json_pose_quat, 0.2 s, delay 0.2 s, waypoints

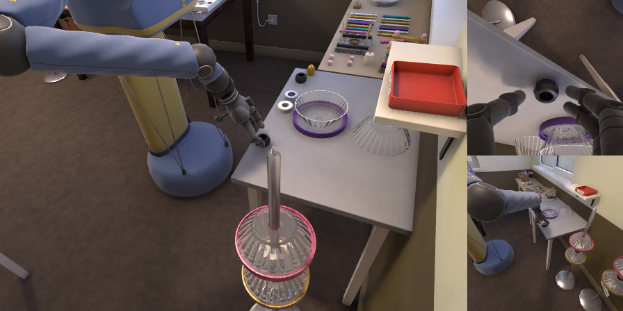R 693 -290 793, 36 25 -90, -58 81 0, 66, tips 0 -45 177, 15 43 178, -15 43 178. Base. Camera 1082 -972 1500, -42 56 -71, 85 51 -10
{"arm": {"position": [0.693, -0.290, 0.793], "rotation": [0.215, -0.298, 0.928, 0.069], "gripper": 0.066, "thumb": [0.000, -0.045, 0.177], "index": [0.015, 0.043, 0.178], "middle": [-0.015, 0.043, 0.178]}, "base": [0.000, 0.000, 0.000]}

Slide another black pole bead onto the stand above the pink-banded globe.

{"arm": {"position": [0.699, -0.285, 0.770], "rotation": [0.215, -0.297, 0.928, 0.069], "index": [0.015, 0.044, 0.178], "middle": [-0.015, 0.044, 0.178]}}
